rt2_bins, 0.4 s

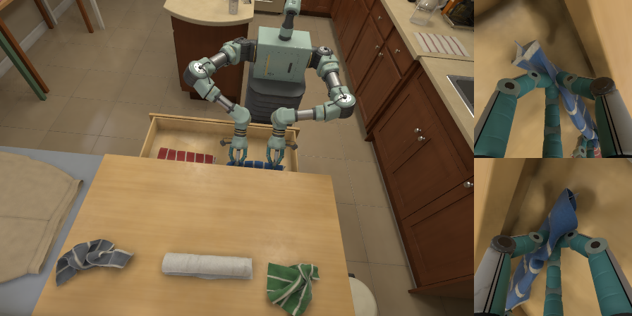R 588 -179 802, 56 0 -83, -83 0 -56, 1, tips 0 -12 145, 6 5 143, -4 4 143. L 583 1 822, 56 0 -83, 83 0 56, 0, tips 0 13 146, 8 -4 144, -1 -2 146. Base. Camera 1294 -200 1848, -58 1 -82, -8 99 7

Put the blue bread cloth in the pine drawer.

0 118 128 118 128 128 128 224 128 128 128 128 128 128 128 128 128 115 128 114 128 128 128 211 128 128 128 128 128 128 128 128 128 128 128 128
